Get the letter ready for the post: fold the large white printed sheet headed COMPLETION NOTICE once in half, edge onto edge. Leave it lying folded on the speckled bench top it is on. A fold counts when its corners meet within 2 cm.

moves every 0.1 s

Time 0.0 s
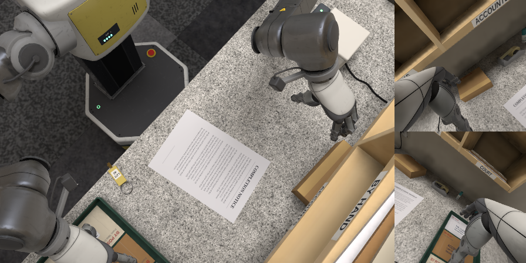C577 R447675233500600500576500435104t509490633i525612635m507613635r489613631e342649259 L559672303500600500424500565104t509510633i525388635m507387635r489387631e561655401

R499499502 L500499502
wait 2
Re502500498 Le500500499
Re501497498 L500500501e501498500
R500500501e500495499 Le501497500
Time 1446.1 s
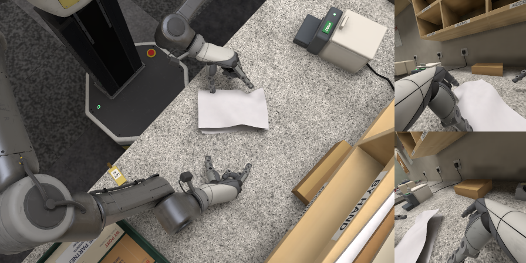C577 R515722283514565575597504478068t509494634i516609635m507548580r489543571e429621250 L517719337532579447406535495068t509507634i516392636m507453580r489456572e513698441

L499507498
L499507497
L500507497
L500506497
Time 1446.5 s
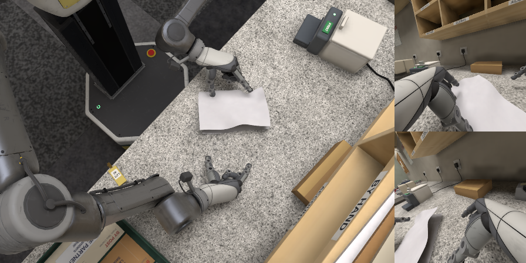C577 R515722283514565575597504478068t509494634i516609635m507548580r489543571e429621250 L517723336532579447406535495068t509507634i516392636m507453580r489456572e512699440

L499506498
L499506498e502500496
L499505498
L500503499
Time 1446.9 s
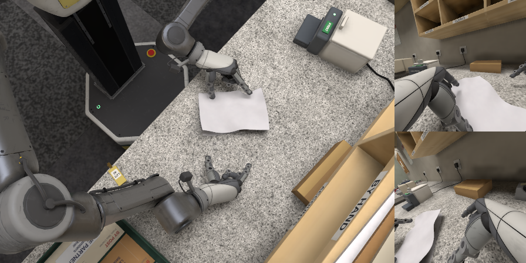C577 R515722283514565575597504478068t509494634i516609635m507548580r489543571e429621250 L517724335531579447406535496067t509506634i516392636m507453580r489456572e512699439

hold
L500502500500500499500
hold
L500502500
Lt500502500
hold
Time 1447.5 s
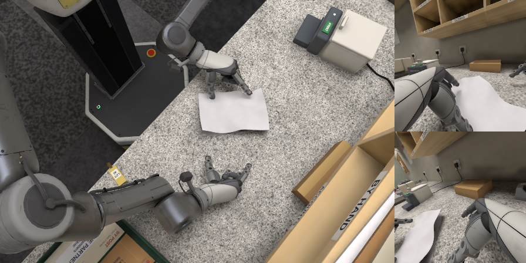C577 R515722283514565575597504478068t509494634i516609635m507548580r489543571e429621250 L517725335531579447406534496067t509506634i516392636m507453580r489456572e512699439

hold
hold
L500497500
L500493501t500503499
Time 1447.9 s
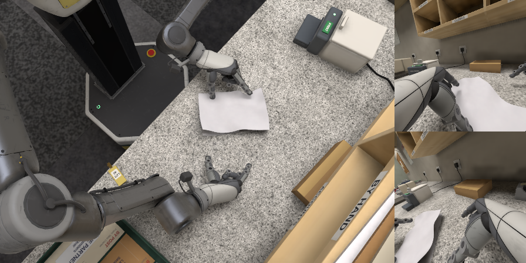C577 R515722283514565575597504478068t509494634i516609635m507548580r489543571e429621250 L517724334531579447406534496068t509507634i516392636m507453580r489456572e512699439

L500489501
R499498501 L501488502t500500499
L503489503t500499500
L507490504
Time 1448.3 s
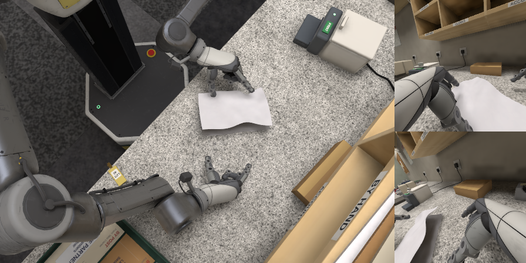C577 R515722283514565575597504478068t509494634i516609635m507548580r489543571e429621250 L518720335532579447406535496068t509507633i516392636m507453580r489456572e513698439

L514491506e513492505
L520492508e516489508
L520493507e514490509
L516495505e511492506
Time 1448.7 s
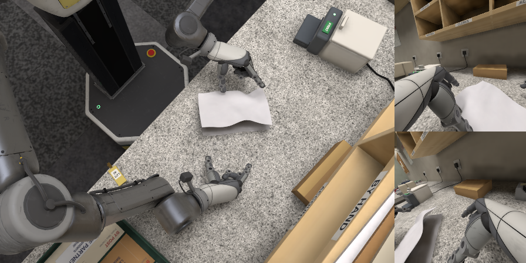C577 R515722283514565575597504478068t509494634i516609635m507548580r489543571e429621250 L525717337532579447406535496068t509507633i516392636m507453580r489456572e518695443

L510501502
L506506499
L503509498
L501510499
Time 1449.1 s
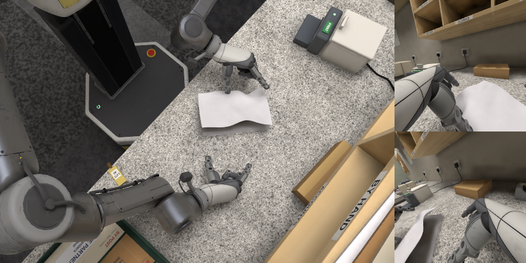C577 R515722283514565575597504478068t509494634i516609635m507548580r489543571e429621250 L528720337532578447406535496068t509507633i516392636m507453580r489456572e519694444

L501510499
L501508499
L500507498
L499507498
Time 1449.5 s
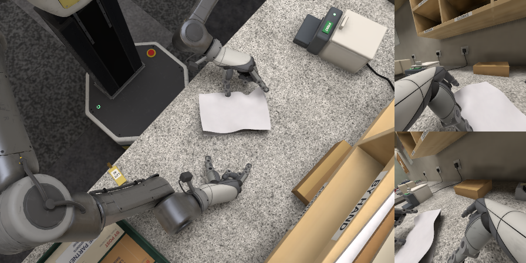C577 R515722283514565575597504478068t509494634i516609635m507548580r489543571e429621250 L529723336532578447406535496068t509507633i516392636m507453580r489456572e518695443

L499506498
L499505498
L499501499
L499498500e504499496
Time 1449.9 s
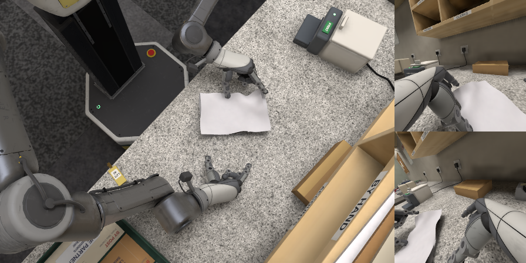C577 R515722283514565575597504478068t509494634i516609635m507548580r489543571e429621250 L528724335531579447406535496067t509506634i516392636m507453580r489456572e518695443

L500494500t500501500
L500491501
L499490502
L499489502
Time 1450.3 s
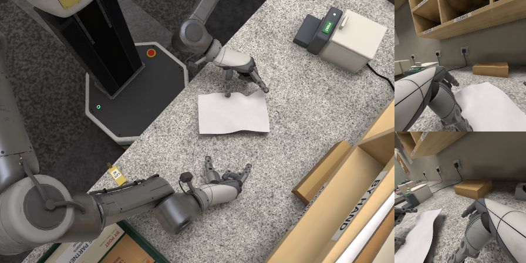C577 R515722283514565575597504478068t509494634i516609635m507548580r489543571e429621250 L528721335532579447406535496068t509507634i516392636m507453580r489456572e519695442

L499486502
L499484503
L498482505e505496500
L498482506e505496501
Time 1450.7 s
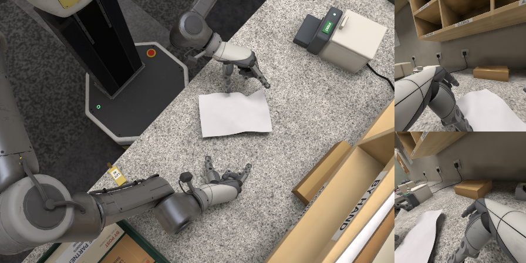C577 R515722283514565575597504478068t509494634i516609635m507548580r489543571e429621250 L528714337532578447406535496068t509507634i516392636m507453580r489456572e520694443

L498486508499500501500e504497503
L497491509499500503500e502498507
L497496512497500508500e501497515
L498499516495501513500
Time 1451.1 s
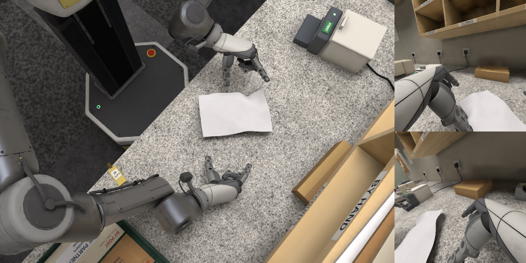C577 R515722283514565575597504478068t509494634i516609635m507548580r489543571e429621250 L527712341525579444404527495068t509507634i516392636m507453580r489456572e521693446

L497501521494501516500
L495503526494501516500
L493505529494501516500e499486541
L493506529495501515500
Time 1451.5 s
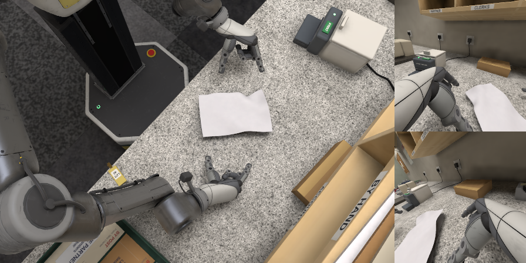C577 R515722283514565575597504478068t509494634i516609635m507548580r489543571e429621250 L524713351505578437400503495068t509507634i516392636m507453580r489456572e520689462

L495504519497501510500
hold
hold
hold
